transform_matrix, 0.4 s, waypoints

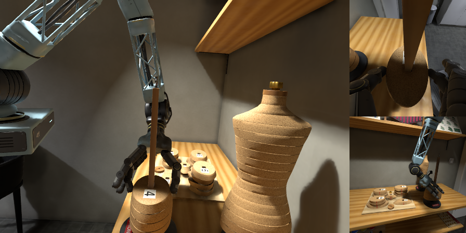R 488 -246 147, -25 -66 -70, -93 36 0, 103, tips 0 -66 176, 30 95 176, 0 60 178, -30 95 176. Camera 329 -734 449, 40 90 -17, 92 -40 7
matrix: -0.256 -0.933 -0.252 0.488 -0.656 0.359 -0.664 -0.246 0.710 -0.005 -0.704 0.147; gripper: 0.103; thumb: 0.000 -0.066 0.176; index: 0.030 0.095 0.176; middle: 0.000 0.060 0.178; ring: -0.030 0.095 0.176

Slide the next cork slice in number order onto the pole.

matrix: -0.256 -0.934 -0.250 0.488 -0.660 0.358 -0.661 -0.245 0.707 -0.004 -0.708 0.146; gripper: 0.113; thumb: 0.000 -0.072 0.177; index: 0.030 0.100 0.174; middle: 0.000 0.067 0.178; ring: -0.030 0.100 0.173
